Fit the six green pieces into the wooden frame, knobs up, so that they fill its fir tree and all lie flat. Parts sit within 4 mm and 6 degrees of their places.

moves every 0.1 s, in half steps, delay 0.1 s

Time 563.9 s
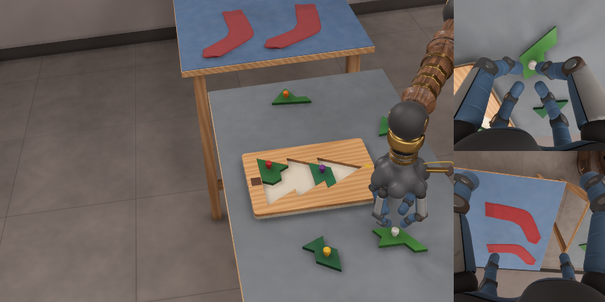C539 R598705777500600500447500415195t500390679i609500679m500609679r391500679e700636753 L582771508500600501561501421035t500527679i528500679m500473678r473500679e637686595

L503516495e486496507
L500508500
hold
hold
hold
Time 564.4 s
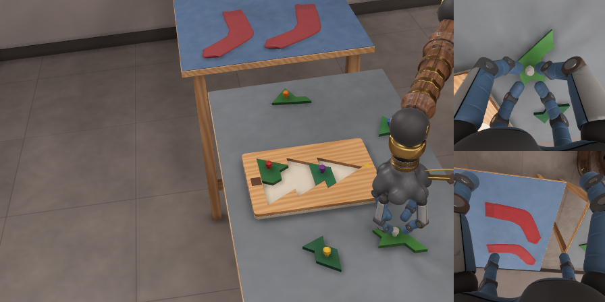C539 R598705777500600500447500415195t500390679i609500679m500609679r391500679e700635753 L583774507500600500560500420035t500527679i528500679m500473678r473500679e633686595

hold
L499516497t500499500r501500500e484496506
L498530499t500495500i496500500m500504500r505500500e470494509
L498530499e473494508
L499524497t500495500i496500500r505500500e481494504
L499514497t500495500i495500500m500504500r505500500e491496503
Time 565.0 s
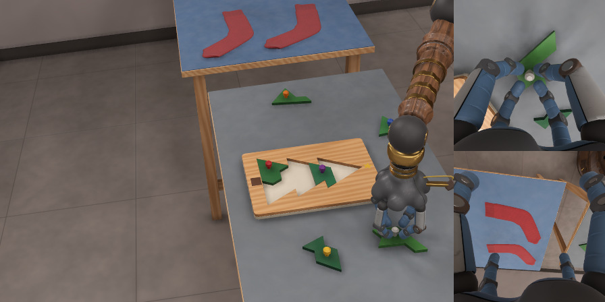C539 R598705777500600500447500415195t500390679i609500679m500609679r391500679e700636753 L582779507500600500560500420029t500524679i525500679m500475679r476500679e629685596

Lt500495500i495500500m500504500r505500500e498498503
Lt500495500i495500500m500504500r505500500
Lt500495500i495500500m500505500r505500500
Lt500495500i495500500m500505500r505500500
Lt500497500i495500500m500505500r506500500
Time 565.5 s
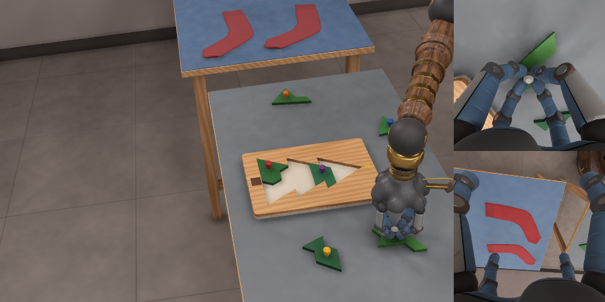C539 R598705777500600500447500415195t500390679i609500679m500609679r391500679e700635753 L582780507500600500560500420017t500517679i519500679m500480679r483500679e628684596

Lt500497498i495500497m500505497r506500497
Lt500491494i486500491m500514491r514500491
L501500498t500485490i478500485m500522486r522500485
L502484497t500484490i477500485m500522486r523499484
L498468499t500485491i478500486r522499485
L492452509500502500500
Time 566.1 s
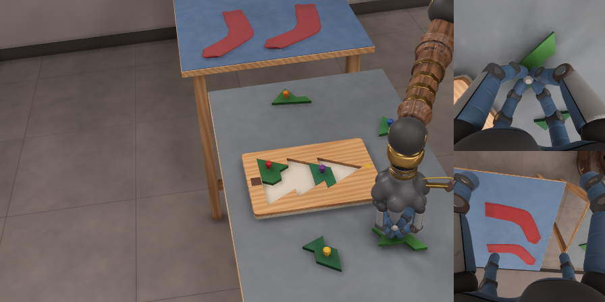C539 R598705777500600500447500415195t500390679i609500679m500609679r391500679e700635753 L582780507500600500560500420012t500514678i517500678m500483678r485500679e628684597

L484444520500506500500r522500486
L466454543500510500500
L448472564500514500500
L434488581501518498500
L426496592500520500500
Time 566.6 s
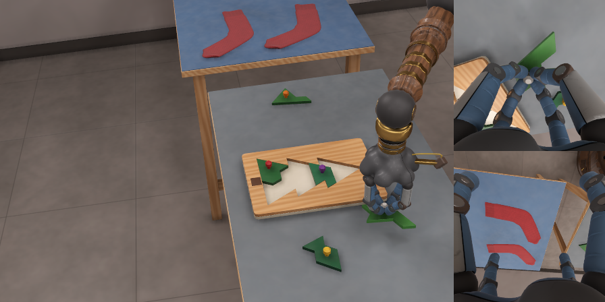C539 R598705777500600500447500415195t500390679i609500679m500609679r391500679e700635753 L575767517500600500554500416012t500514678i517500678m500483678r485500678e628681604

L423500596502522501500
L423500596502522501500
L425500594502522501500
L423500596502522501500
L423500596502520501500
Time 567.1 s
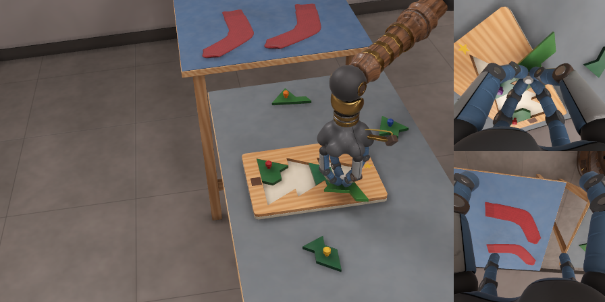C539 R598705777500600500447500415195t500390679i609500679m500609679r391500679e700635753 L554766543500600500535500406012t500514678i517500678m500483678r485500678e630677611

L425500594502520501500
L431506584501518503500e478494504
L443516570501516503500e475494505
L460524548502512501500
L477528528502506501500
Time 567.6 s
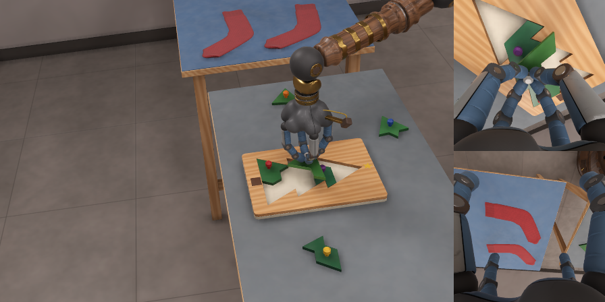C539 R598705777500600500447500415195t500390679i609500679m500609679r391500679e700636753 L536768566500600500519500402012t500514678i516500678m500483678r485500678e626676612

L491524510501502503500
L500518500
L501510496
hold
hold
